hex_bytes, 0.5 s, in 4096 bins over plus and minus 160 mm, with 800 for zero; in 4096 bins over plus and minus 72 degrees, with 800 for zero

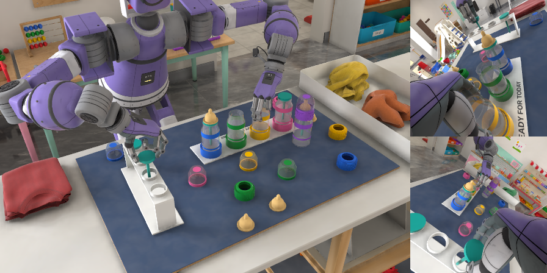R -177 659 843, 0 100 0, 88 0 47, 39, tips 15 18 124, 24 72 126, 6 72 126, -10 41 57. L 157 736 1148, 0 100 0, 45 1 89, 54, tips 15 -10 125, 24 -80 126, 6 -79 126, -10 -43 56. Base. Camera 841, -2 58 81, 100 4 0

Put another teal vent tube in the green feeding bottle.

8E5AC23828087F46D6BE87F27F78018008008008008008007FF8107F47F780661F8037FF75836380087480080176B80180176080180080F854800800800
